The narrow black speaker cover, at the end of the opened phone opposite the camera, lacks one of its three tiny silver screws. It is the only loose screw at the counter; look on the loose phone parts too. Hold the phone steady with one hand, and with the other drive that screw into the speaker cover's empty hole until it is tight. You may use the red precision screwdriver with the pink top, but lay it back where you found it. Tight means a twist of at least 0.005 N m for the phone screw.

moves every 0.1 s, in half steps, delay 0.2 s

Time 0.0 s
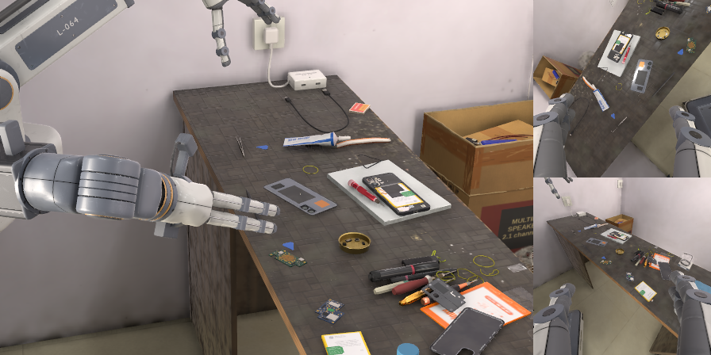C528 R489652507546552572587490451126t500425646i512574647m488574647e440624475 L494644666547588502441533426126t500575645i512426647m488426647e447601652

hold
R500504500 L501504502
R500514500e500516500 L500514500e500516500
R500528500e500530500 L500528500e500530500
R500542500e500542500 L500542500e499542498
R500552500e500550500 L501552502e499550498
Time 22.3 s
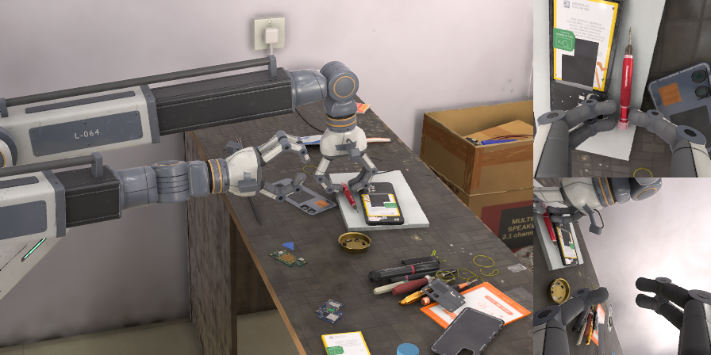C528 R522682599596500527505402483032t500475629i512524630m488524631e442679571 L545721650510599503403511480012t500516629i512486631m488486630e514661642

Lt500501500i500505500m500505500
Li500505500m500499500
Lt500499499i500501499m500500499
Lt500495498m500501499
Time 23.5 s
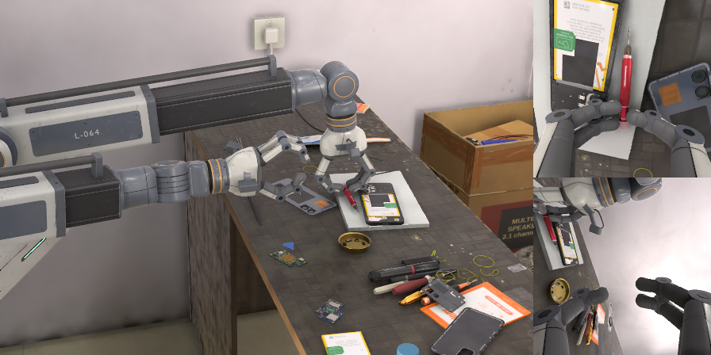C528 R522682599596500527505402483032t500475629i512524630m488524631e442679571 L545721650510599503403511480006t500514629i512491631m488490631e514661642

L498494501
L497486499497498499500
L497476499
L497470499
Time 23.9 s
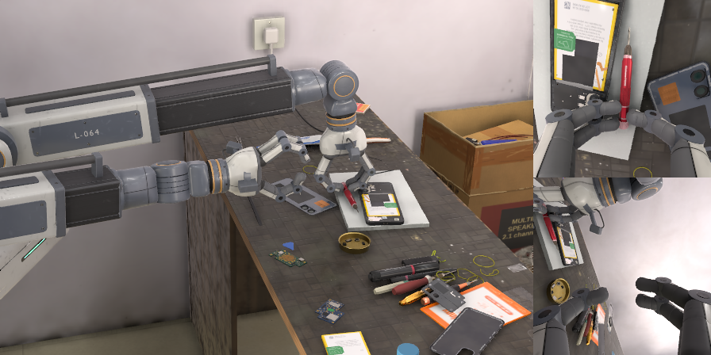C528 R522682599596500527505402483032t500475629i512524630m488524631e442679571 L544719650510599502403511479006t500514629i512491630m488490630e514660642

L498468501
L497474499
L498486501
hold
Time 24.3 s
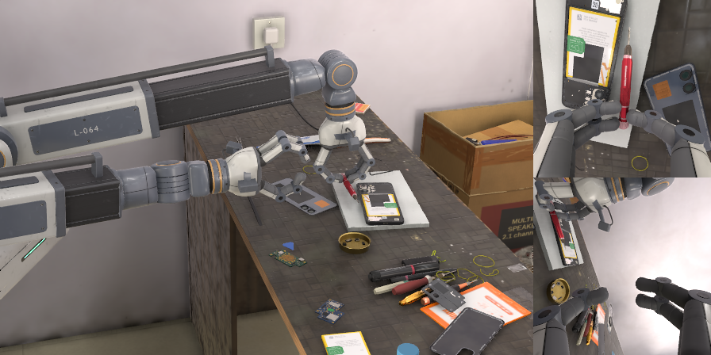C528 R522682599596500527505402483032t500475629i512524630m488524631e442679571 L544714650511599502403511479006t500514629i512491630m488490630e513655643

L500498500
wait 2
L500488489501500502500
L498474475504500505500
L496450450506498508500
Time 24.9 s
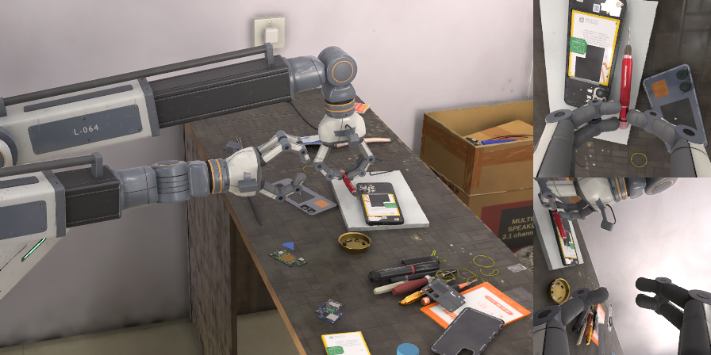C528 R522682599596500527505402483032t500475629i512524630m488524631e442679571 L544713649511599502403511479006t500514629i512491630m488490630e513654642

L492432427507498510500
L485418410510496513500
L480416402513494514500
L477426406514494512500
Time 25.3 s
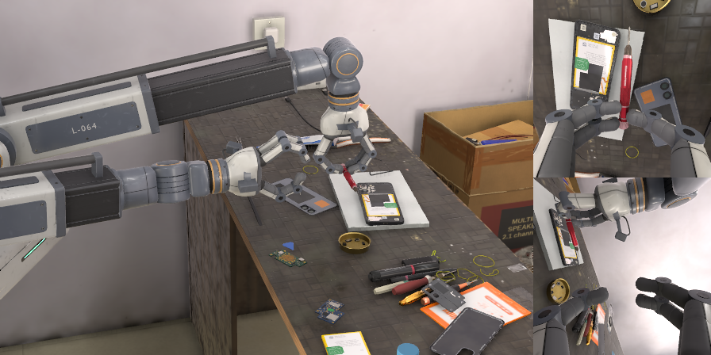C528 R522682599596500527505402483032t500475629i512524630m488524631e442679571 L542702638505600506403506478006t500514629i512491630m488490630e516643627

L478442418511494510500
L482460443508496508500
L488476466504498505500
L494488485
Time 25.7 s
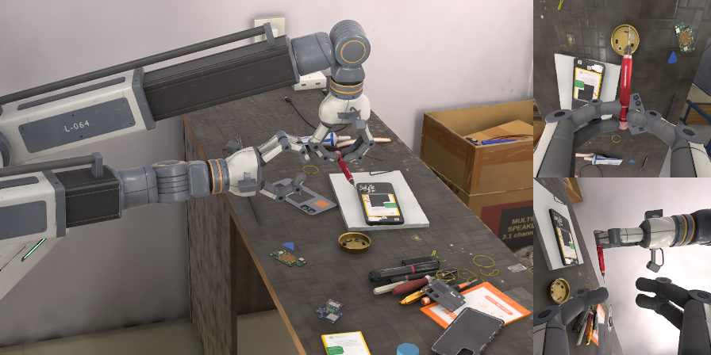C528 R522682599596500527505402483032t500475629i512524630m488524631e442679571 L537688620496599516403500474006t500514629i512491630m488490630e516633609

hold
hold
hold
R512508503t500502500i500499500m500499500
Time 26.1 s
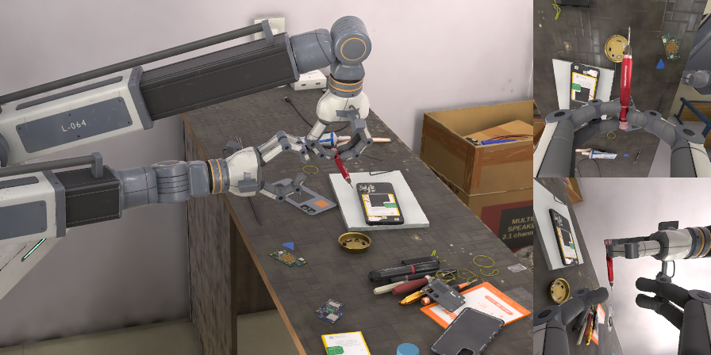C528 R522682599596500527505402483032t500475629i512524630m488524631e442679571 L536685617495598517404500474006t500514629i512491630m488490630e515632607

R529518507t500506498i500496499m500495498
R548528510t500502500i500499500m500498500
R555530511502502499500t500506498i500495498m500495498
R550522511t500499500i500499500m500499500
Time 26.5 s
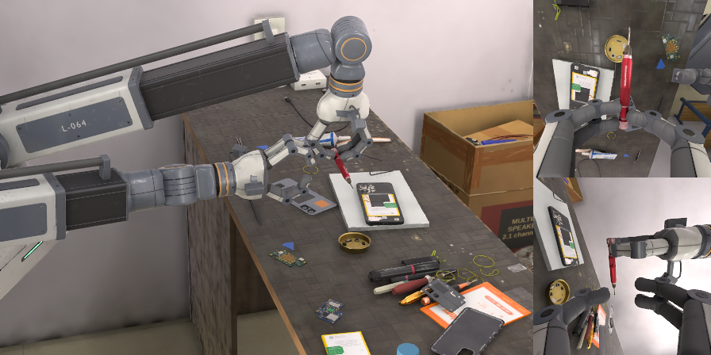C528 R528685600596500527505402483026t500478628i512522630m488521630e447682572 L536686617495598517404500474006t500514629i512491630m488490630e515632607

R539508509t500504499i500496499m500496499
R522500506t500498501i500501501m500501501
Rm500502501
Rt500497501
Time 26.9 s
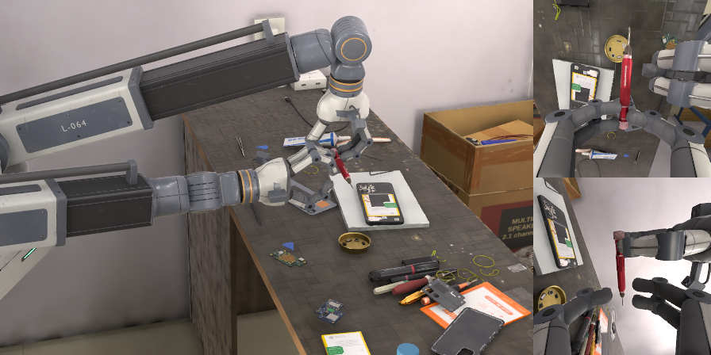C528 R536688602597500526505402482021t500480628i512519629m488519629e455685575 L536686617495598517404500474006t500514629i512491630m488490630e515632607

Ri500501501
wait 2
R505500502t500502500i500499500m500499500
R511500504t500505499i500497499m500497499
R518500505t500502500i500499500m500499500
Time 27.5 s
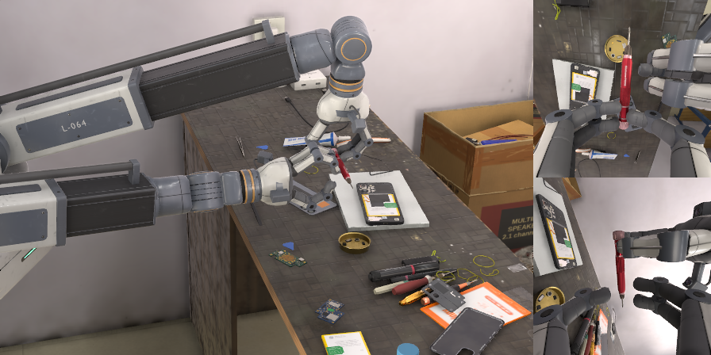C528 R536688602597500526505402482026t500478629i512521631m488521630e455684575 L536686617495598517404500474006t500514629i512491630m488490630e515632607

R520500507t500504499i500497499m500497499
R520500507501500502500t500498501i500500501m500501501
R515500504t500501500i500498500m500499500
Rt500498501i500500501m500500501
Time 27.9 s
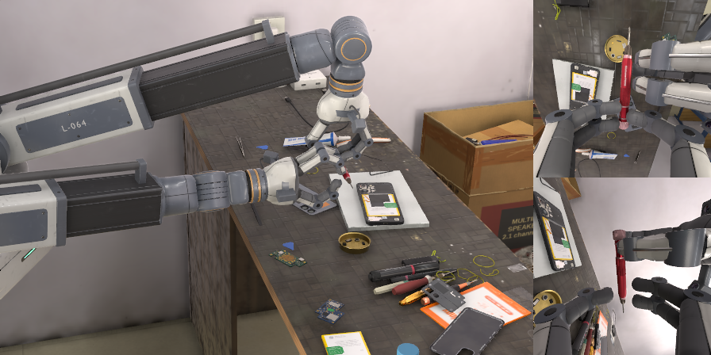C528 R540688603597500526505402482020t500482628i512519630m488519630e459685577 L536686617495598517404500474006t500514629i512491630m488490630e515632607

hold
R500498500i500501500
hold
hold
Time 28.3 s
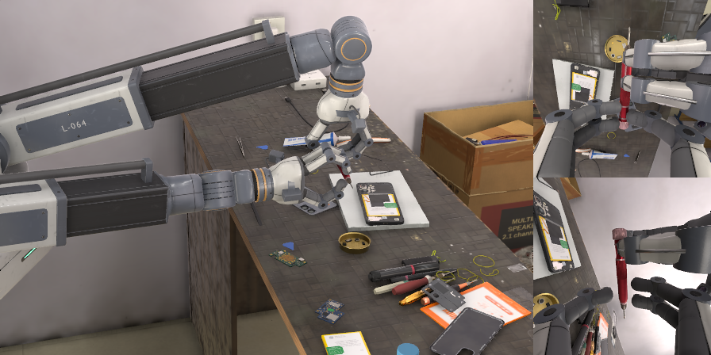C528 R542688604597500526505402482022t500480629i512519631m488519631e460685577 L536686617495598517404500474006t500514629i512491630m488490630e515632607

hold
Rt500505500i500495500m500495500
hold
Rt500505500i500495500m500495500
Rt500503500i500495500m500495500
Rt500503500i500495500m500495500
Rt500503500i500495500m500495500
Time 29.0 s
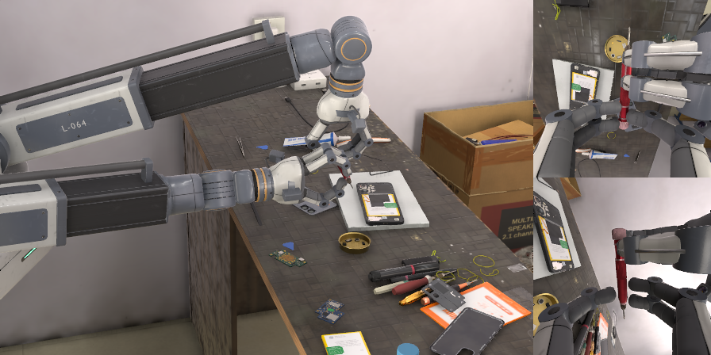C528 R542688604597500526505402482012t500485629i512514631m488514631e460685577 L536686617495598517404500474006t500514629i512491630m488490630e515632607

Rt500499500i500499500m500495500
Rt500501499i500498499m500499499
Rt500504497i500497498m500498498
Rt500507496i500495497m500496497
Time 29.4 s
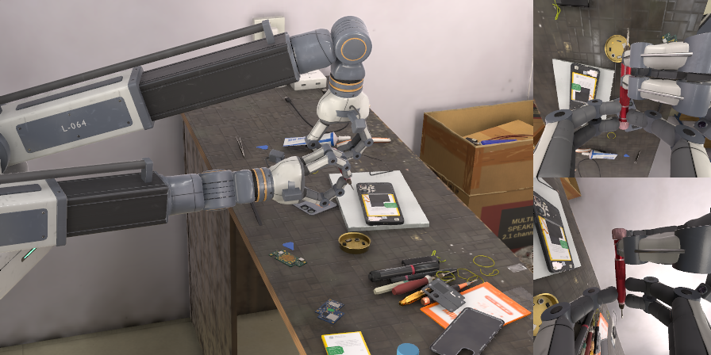C528 R542688604597500526505402482008t500485630i512511631m488509632e460685577 L536686617495598517404500474006t500514629i512491631m488490630e515632607

Rm500495497
Rt500507497i500494497m500494497
hold
Ri500494497
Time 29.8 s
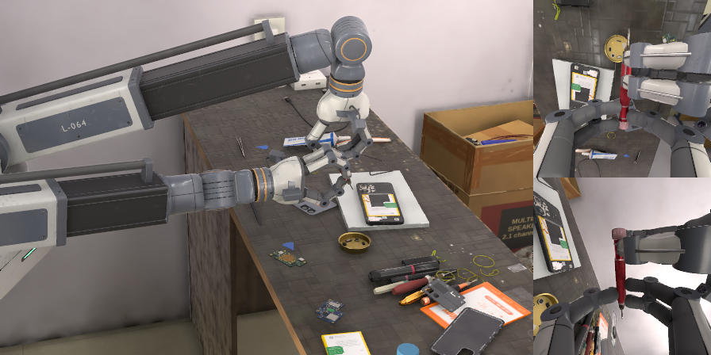C528 R542688604597500526505402482005t500488629i512510630m488509630e460685577 L536686617495598517404500474006t500514629i512491631m488490630e515632607

hold
Lt500497499i500502500m500503499
Lt500500499i500501500m500501500
Lt500502500i500498500m500498500
Lt500503500i500497500m500497500
Lt500504500i500495500m500495500
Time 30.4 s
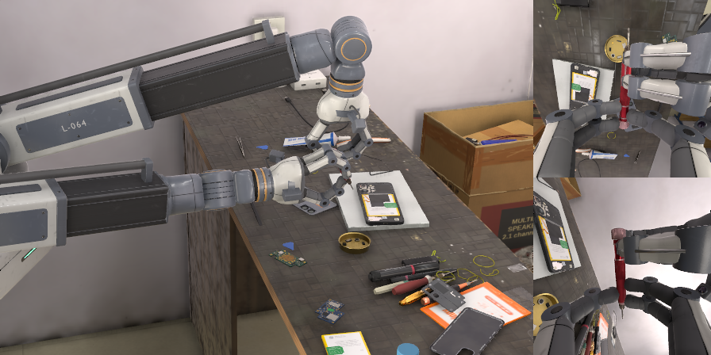C528 R542688604597500526505402482005t500488629i512510630m488509631e460685577 L536686617495598517404500474007t500514630i512491631m488490630e515632607

Lt500508500i500489500m500490500
Lt500506500
hold
hold
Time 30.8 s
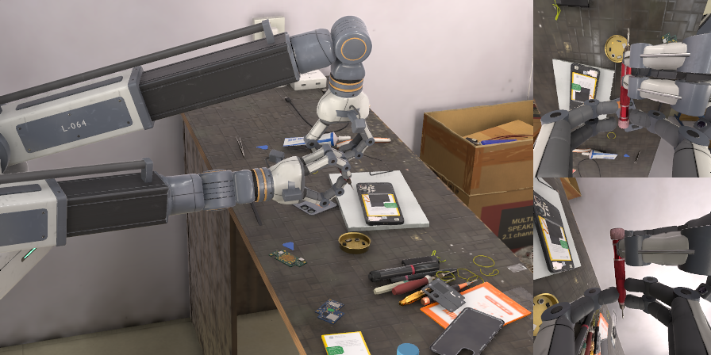C528 R542688604597500526505402482005t500488629i512510630m488510631e460685577 L536686617495598517404500474020t500521630i512483631m488483630e515632607

hold
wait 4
R499502503507500501500 L500500500
R499506503515500504500 L500500500499498498500
R500512504532498508500 L500502500497498497500
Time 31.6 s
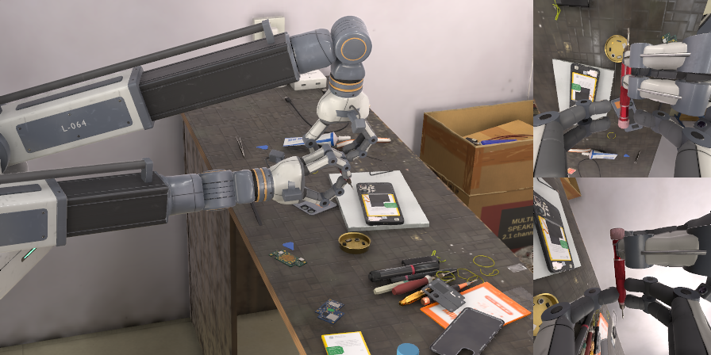C528 R542688604597500526505402481005t500488629i512510630m488510631e460685577 L536686617495598517404500474027t500523630i512479631m488479630e515632607

R499516507547498513500 L498502501495500498500
R496522511560500518500 L497502499493500499500
R494524516570500520500 L499504498490500498500
R495524519574500520500 L500504500490500498500
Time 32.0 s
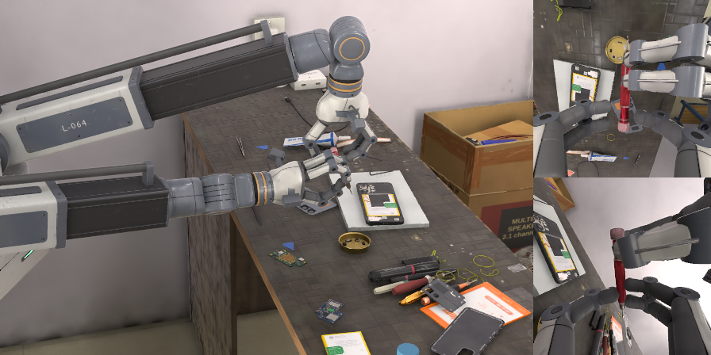C528 R541691605596500527512411457005t500488629i512510630m488510631e460688578 L536686617496599514404500473027t500523630i512479631m488479630e514632609

R494520522574500520500 L500504500490500498500
R493518525574500520500 L499504498490500498500
R492514527574500520500 L497504499490500498500
R494508527567500519500 L498502501492500497500
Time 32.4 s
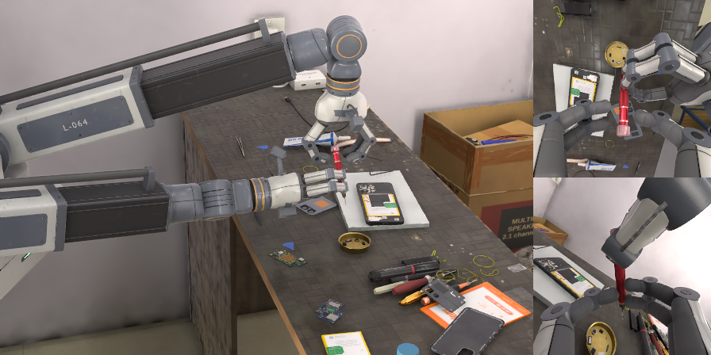C528 R540696609596500527523447418005t500488629i512510630m488510631e459692582 L536687616498600507404500473027t500523630i512479631m488479630e513633612

R494504522557498517500 L500502500492500497500
R495502518540498511500
R496500511525500507500 L500500500497500499500
hold
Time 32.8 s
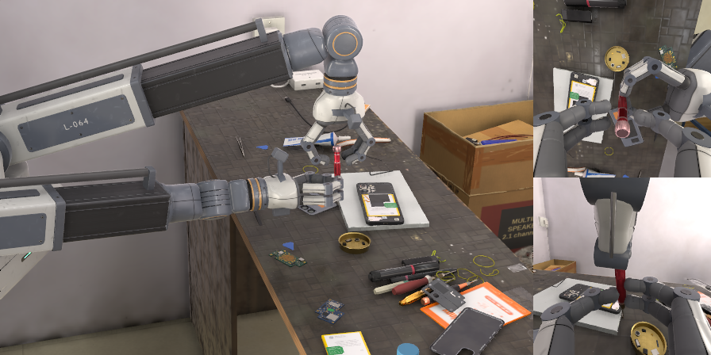C528 R539698614596500527527492404005t500488629i512510630m488509631e459693586 L536688616500600501404500473027t500523630i512479631m488479630e512634614

hold
R500498500500500500500
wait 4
R502496499
hold
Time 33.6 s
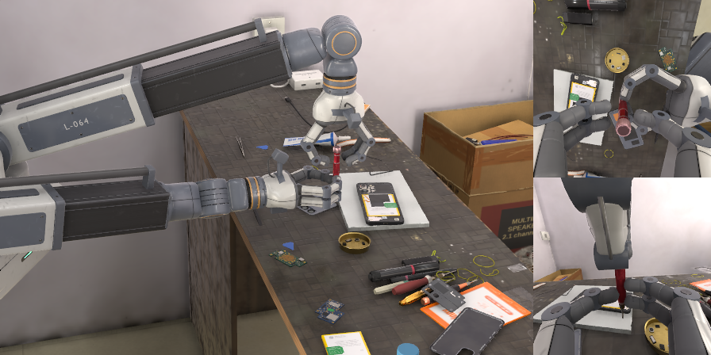C528 R538698615596500527527500404005t500488629i512510630m488509631e458693586 L536688616500600501404500473027t500523630i512479631m488479630e512634615

hold
hold
L499504498t500494500i500505500m500505500
L501510497503500501500
L503512497t500498500i500502500m500502501
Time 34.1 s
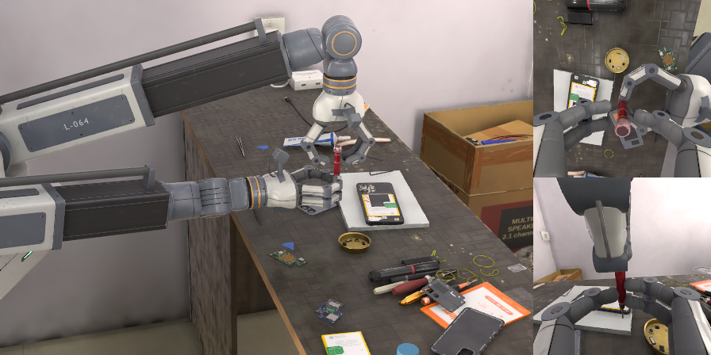C528 R539698615596500527527499404005t500488629i512510630m488509631e458693586 L536689616500600501404500473025t500522630i512480631m488480630e512634614

L503510497503500501500t500498499i500501499m500501500
L500506500t500499500i500501500m500501500
L500502500t500500499i500502499m500502499
Lt500498499i500504499m500504499
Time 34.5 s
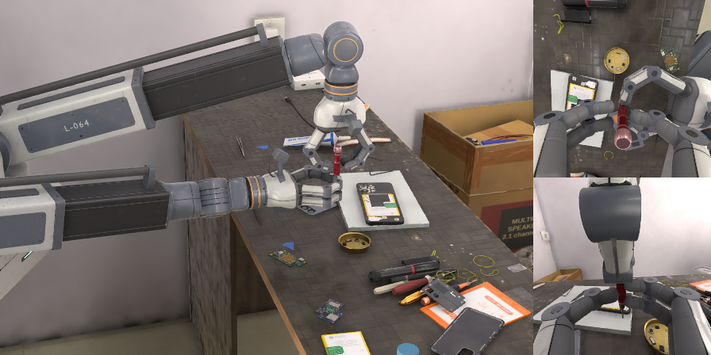C528 R539698615596500527527499404005t500488629i512510630m488509631e458693586 L536691615499600502404500473018t500518629i512483631m488483631e513636613

Lt500499500i500501500m500501500
Lt500498501i500503501m500503501
Lt500496501i500504501m500504501
Li500505500m500505500
Rt500506497m500493496 Lt500496500i500505500m500505500
Lt500496500i500505500m500505500
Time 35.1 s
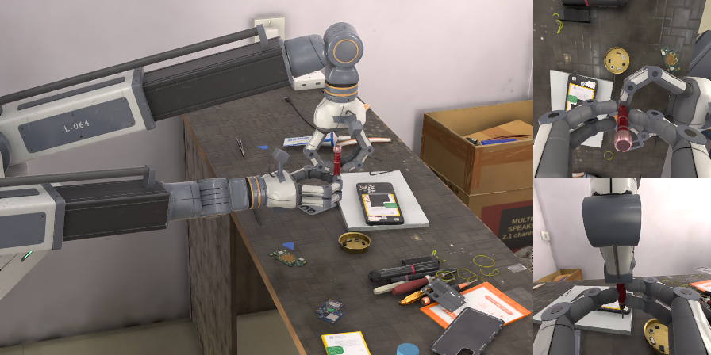C528 R539698615596500527527499404005t500488629i512510630m488509631e458693586 L536691615499600502404500473010t500515630i512487631m488487631e513636613

Lt500501500i500505500m500505500
Lt500500499i500501499m500501499
Lt500498498i500501498m500501498
Lt500496498i500501498m500501498
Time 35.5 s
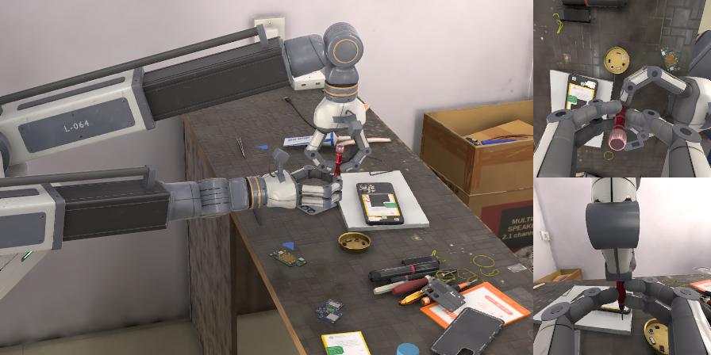C528 R539698615596500527527499404005t500488629i512510630m488509630e458693586 L536691615499600502404500473003t500513630i512493631m488492631e513636613

Li500501499m500502499
Li500502500
Lm500503499
Lt500497499
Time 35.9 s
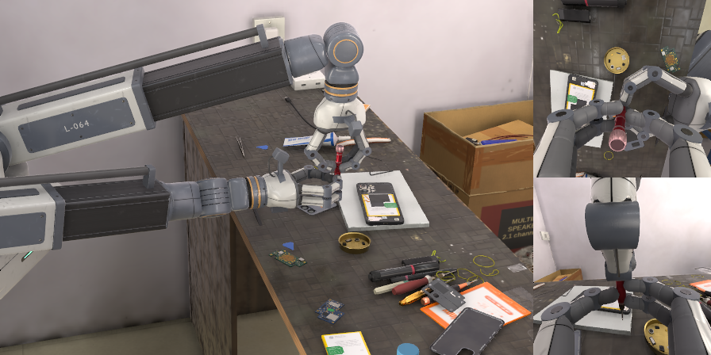C528 R539698615596500527527499404005t500488629i512510630m488509630e459693586 L536691615499600502404500473002t500511629i512493630m488492630e513636613

Rt500504497i500496498m500495497 Li500502499
Rt500502499i500499499m500498499
Rt500499500i500501500m500501500
Rt500498500i500502500m500502500
Rt500497500i500503500m500503500 Lt500498499
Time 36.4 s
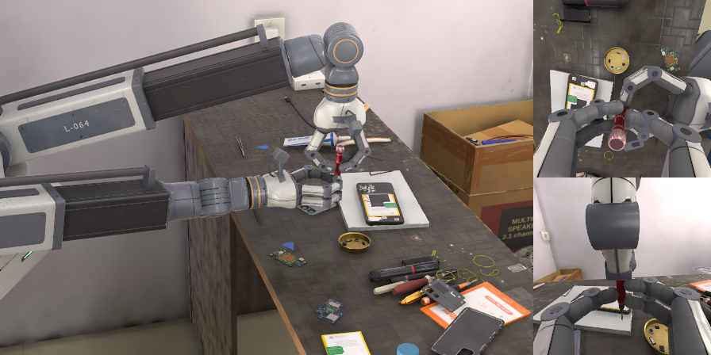C528 R539698615596500527527499404006t500487630i512511631m488510631e459693586 L536691615499600502404500473001t500511629i512493630m488492630e513636613

Rt500496500i500504500m500504500
Rt500492500i500509500m500510500
Rt500494500
hold
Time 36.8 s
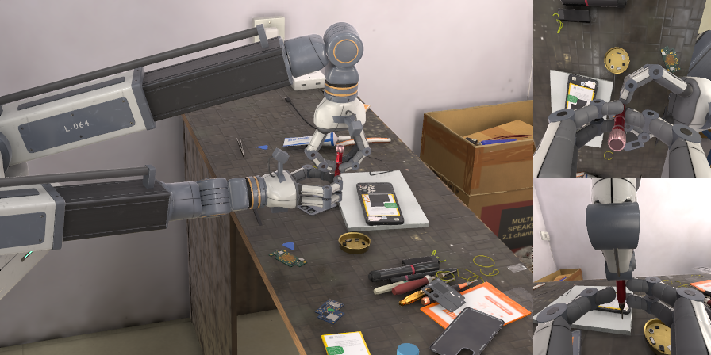C528 R539698615596500527527499404016t500482630i512515631m488515631e458693586 L536691615499600502404500473001t500511629i512493630m488492630e513636613

hold
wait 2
R497498499t500497500i500503500m500503500
R488500497t500496500i500505500m500504500
R475500493i500504500m500504500
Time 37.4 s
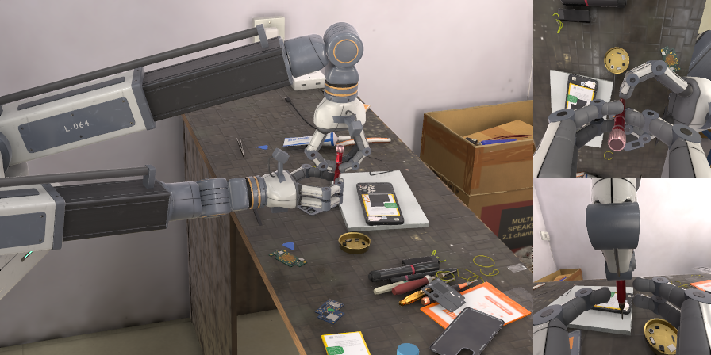C528 R539698615596500527527499404026t500478630i512521631m488521631e458693586 L536691615499600502404500473001t500511629i512493630m488492630e513636613

R460498489
R451498486
R455500487
R466500491
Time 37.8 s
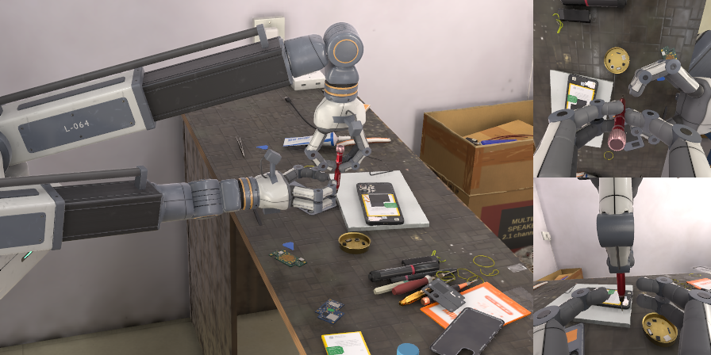C528 R533698613596500527527499404034t500474629i512525631m488525631e451693584 L536691615499600502404500473001t500511629i512493630m488492630e513636613

R483500496
hold
hold
R500498500
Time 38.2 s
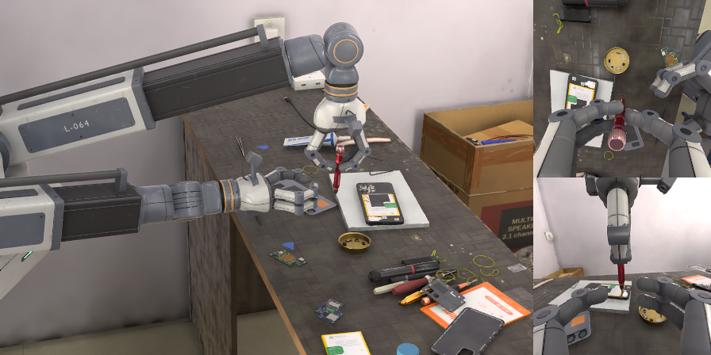C528 R527698612596500527527499404034t500474629i512525631m488526631e447693582 L536691615499600502404500473001t500511629i512493630m488492630e513636613

L500500500500498500500
L498498505500492500500
L495498509499482498500
L494496516500466496500
L491496524500450496500
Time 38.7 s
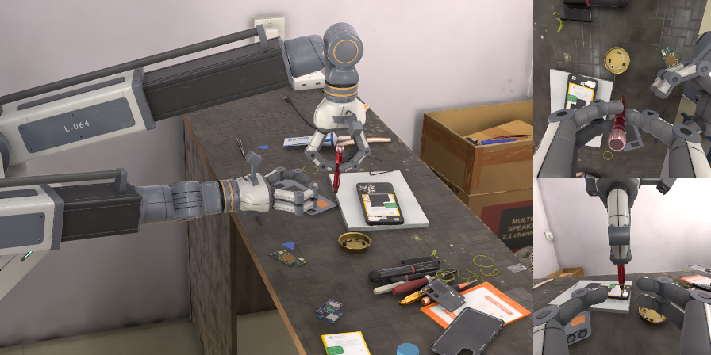C528 R527698612596500527527499404034t500474629i512525631m488526631e447692582 L536691616499600502405500469001t500511629i512493630m488492630e512636614

L487496532498432494500
L484496538495420493500
L482496540495416493500
L482498538495416493500
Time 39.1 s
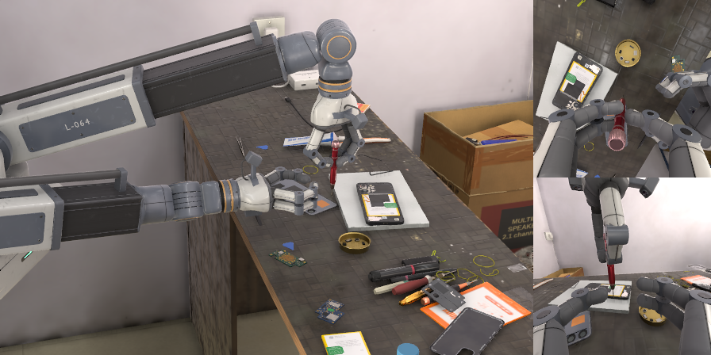C528 R527698612596500527527499404034t500474629i512525631m488526631e447692582 L534691621503600502425503434001t500511629i512493630m488492630e508636619

L482502538495416493500t500497498m500503499
L481504537493416494500
L481506537493416494500
L481508537493416494500i500502499
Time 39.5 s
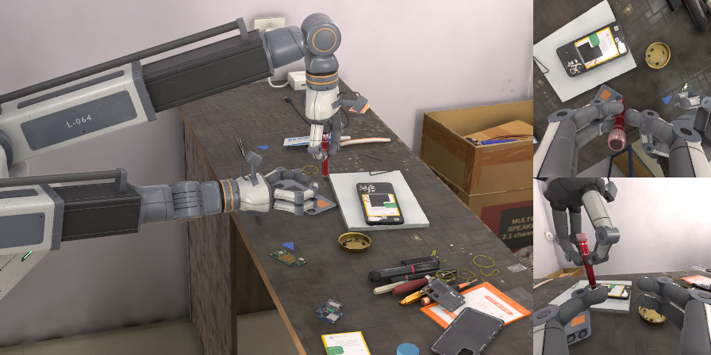C528 R527698612596500527527499404034t500474629i512525631m488526631e447692582 L530691629507600501477503403001t500511629i512493630m488493630e502636626

L479510537492414492500
L478514535491414493500
L477516534491416493500
L479518533489416494500
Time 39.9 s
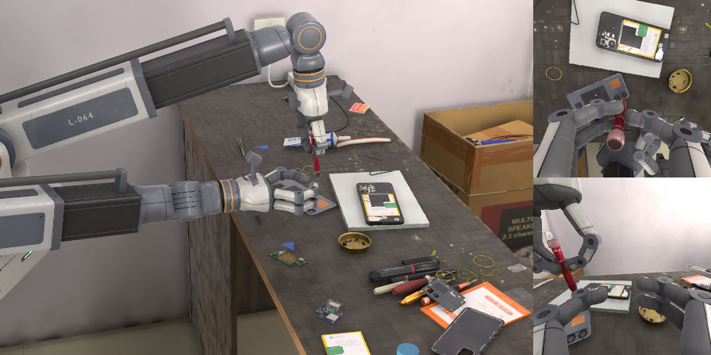C528 R527698612596500527527499404034t500474629i512525631m488526631e447692582 L526693637511599501537497407001t500511629i512493630m488493630e495639632

L477520534489416494500
L477522534489418494500
L480520528489426494500
L484516522489438496500
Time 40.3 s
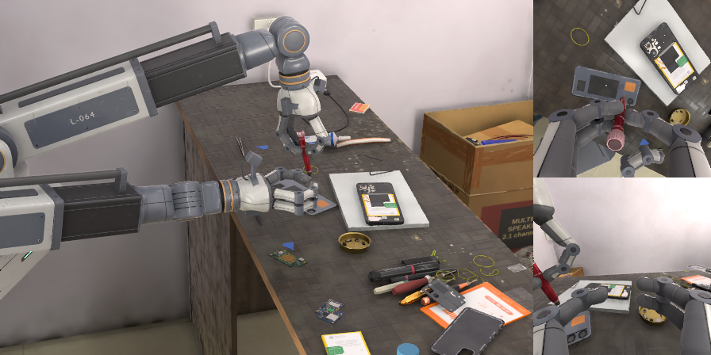C528 R527698612596500527527499404034t500474629i512525631m488526631e447692582 L521697644515599502583488446001t500511629i512493630m488493630e488643638

L489512516494458496500
L493508509497474497500t500498499
L497502503497488499500m500502499
hold
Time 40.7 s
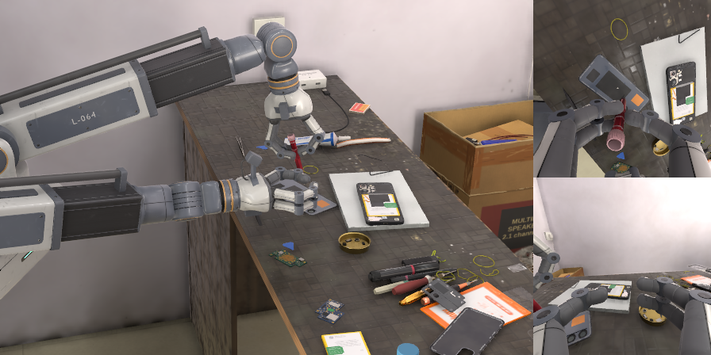C528 R527698612596500527527499404034t500474629i512525631m488526631e447692582 L518701649518598502597483482001t500511629i512493630m488493630e484646640

L500498500
hold
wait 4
L496506502
L493512505
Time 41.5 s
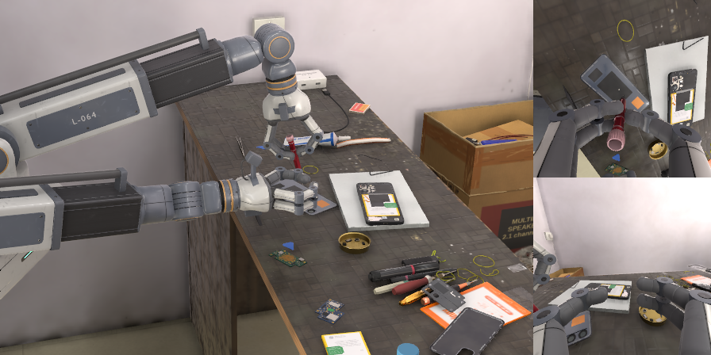C528 R527698612596500527527499404034t500474629i512525631m488526631e447692582 L518701649518598502597482486001t500511629i512493630m488493630e484646640

L492514508
L492512508
hold
L498502501
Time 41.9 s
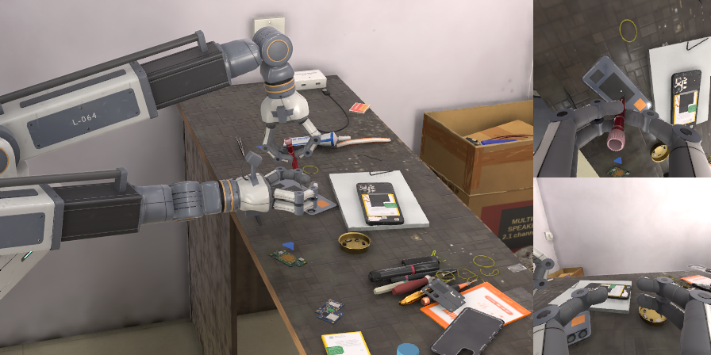C528 R527698612596500527527499404034t500474629i512525631m488526631e447692582 L517703650518598502597482486001t500511629i512493630m488493630e483648641

hold
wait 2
L501502502
L502504504
L500504504
